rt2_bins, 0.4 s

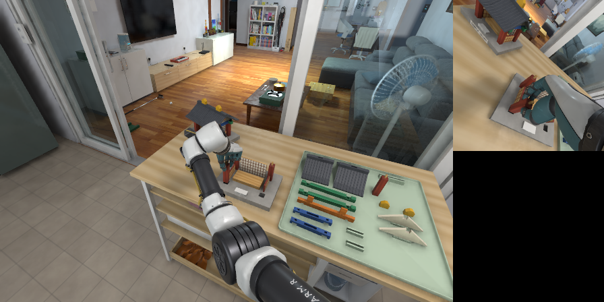R 671 -194 109, -1 -2 -100, 72 -70 1, 16, tips 15 31 124, 24 61 125, 6 62 125, -10 43 56, -22 42 51. Base. Camera 94 -26 630, 77 -22 -60, -27 -96 1

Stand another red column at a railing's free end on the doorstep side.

0 128 128 120 128 128 128 252 128 128 128 128 128 128 128 128 128 128 128 128 128 128 128 128 128 128
